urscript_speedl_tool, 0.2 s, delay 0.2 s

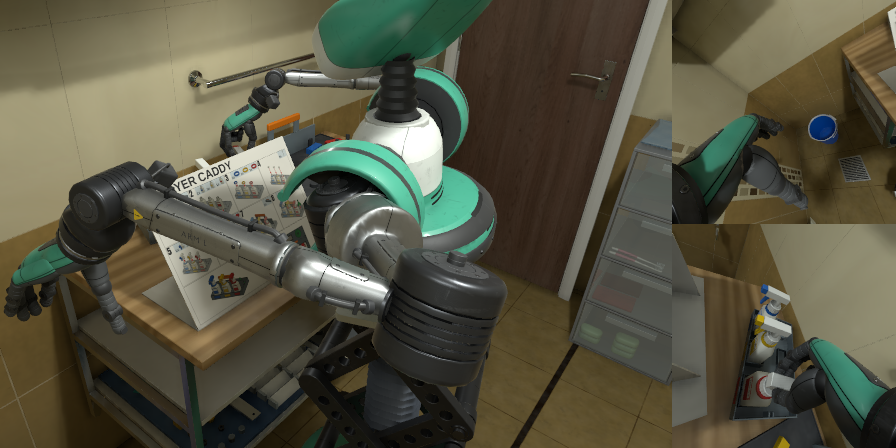R -228 618 1358, 3 100 0, -98 2 -19, 18, tips 14 27 125, 24 58 125, 6 63 125, -10 40 66, -21 39 59. L -298 462 531, 1 100 0, 94 -1 -35, 96, tips 15 12 123, 21 -106 124, 4 -106 125, -12 -107 122, -28 -104 102. Base. Camera 797, 2 52 86, 100 -4 0

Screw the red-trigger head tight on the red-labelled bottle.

speedl(in_tool([-0.001, 0.003, -0.001, -0.01, 0.02, 1.78]), a=5) # right
rq_move(255) # right
set_thumb([0.000, 0.000, 0.000]) # right
set_index([0.004, -0.005, -0.006]) # right
set_middle([0.000, 0.000, 0.000]) # right
set_ring([0.000, 0.000, -0.012]) # right
set_little([0.000, 0.005, -0.009]) # right
speedl(in_tool([0.000, 0.000, 0.000, 0.00, 0.00, 0.00]), a=5) # left
rq_move(0) # left
set_thumb([0.000, 0.000, 0.000]) # left
set_index([0.000, 0.000, 0.000]) # left
set_middle([0.000, 0.000, 0.000]) # left
set_ring([0.000, 0.000, 0.000]) # left
set_little([0.000, 0.000, 0.000]) # left
set_base([0.000, 0.000, 0.00])
